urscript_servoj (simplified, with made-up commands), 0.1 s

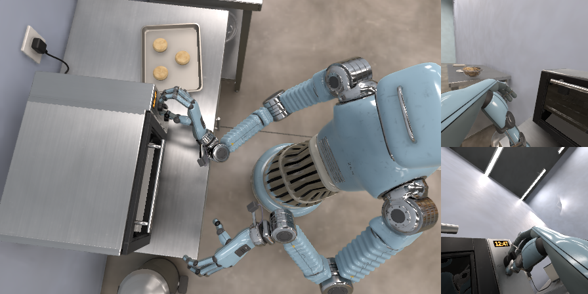R joints 19 14 -16 88 -101 -82 141, 545 -334 1189, 90 -44 0, -32 -65 69, 26, tips 16 67 129, 25 109 128, 7 110 128, -11 103 123, -27 105 106. L joints 34 34 -28 129 0 -88 100, 560 98 1177, 45 -56 -70, -83 -55 -9, 108, tips 16 -23 126, 25 -155 128, 6 -155 127, -11 -156 122, -28 -156 103. Torso joints 525. Camera 480 26 2092, -7 -19 -98, -94 33 0
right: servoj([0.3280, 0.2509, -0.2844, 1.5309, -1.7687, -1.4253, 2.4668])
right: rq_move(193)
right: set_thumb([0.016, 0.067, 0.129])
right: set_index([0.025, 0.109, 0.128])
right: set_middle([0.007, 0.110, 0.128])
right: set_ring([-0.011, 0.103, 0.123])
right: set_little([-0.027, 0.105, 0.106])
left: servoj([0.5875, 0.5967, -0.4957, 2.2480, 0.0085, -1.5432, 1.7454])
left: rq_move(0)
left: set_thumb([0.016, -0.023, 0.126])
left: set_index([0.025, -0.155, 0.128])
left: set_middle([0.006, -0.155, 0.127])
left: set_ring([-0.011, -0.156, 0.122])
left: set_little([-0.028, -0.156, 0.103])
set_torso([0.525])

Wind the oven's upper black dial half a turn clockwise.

right: servoj([0.3274, 0.2524, -0.2847, 1.5329, -1.7667, -1.4209, 2.4672])
right: rq_move(198)
right: set_thumb([0.016, 0.066, 0.129])
right: set_index([0.025, 0.110, 0.128])
right: set_middle([0.007, 0.111, 0.128])
right: set_ring([-0.011, 0.104, 0.123])
left: servoj([0.5875, 0.5967, -0.4957, 2.2469, 0.0087, -1.5421, 1.7455])
